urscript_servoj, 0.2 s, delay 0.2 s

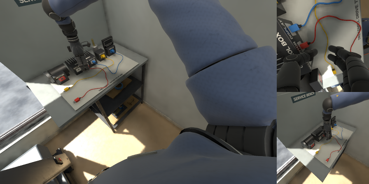R joints 114 3 -125 79 -61 35 -17, 843 87 99, -9 3 -100, -100 -5 8, 32, tips 0 -28 177, 15 27 178, -15 27 178. Torso joints 589. Base. Camera 127 -31 597, 57 -23 -79, -38 -92 0
servoj([1.9949, 0.0597, -2.1834, 1.3788, -1.0596, 0.6088, -0.2937])
rq_move(201)
set_thumb([0.000, -0.028, 0.177])
set_index([0.015, 0.027, 0.178])
set_middle([-0.015, 0.027, 0.178])
set_torso([0.589])
set_base([0.000, 0.000, 0.0000])

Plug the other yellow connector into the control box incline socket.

servoj([2.0120, -0.0697, -2.1649, 1.4221, -1.0021, 0.5802, -0.4383])
rq_move(202)
set_thumb([0.000, -0.029, 0.177])
set_index([0.015, 0.026, 0.178])
set_torso([0.588])
set_base([0.000, 0.000, 0.0005])
